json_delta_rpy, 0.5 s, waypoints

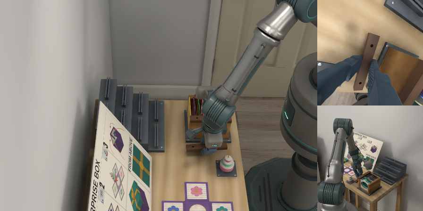R 470 266 842, 6 -30 -95, 15 -94 30, 20. Camera 576 1346 2122, 3 -69 -72, -100 -7 2

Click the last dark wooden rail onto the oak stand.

{"arm": {"position": {"x": -0.4, "y": -15.0, "z": 97.2}, "rotation": {"roll": -0.3, "pitch": 0.0, "yaw": -0.2}, "grip": 0.00}}
